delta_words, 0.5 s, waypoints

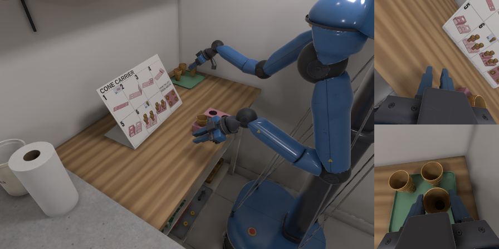R 37 649 1388, -64 70 32, 45 1 89, 51. L 40 631 679, -78 60 18, -6 -35 93, 20. Base. Camera 1591, 0 64 77, 100 0 0

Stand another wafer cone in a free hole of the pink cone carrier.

R right 12 up 46 near 74 ccw 3 close 2 L right 0 B500500500
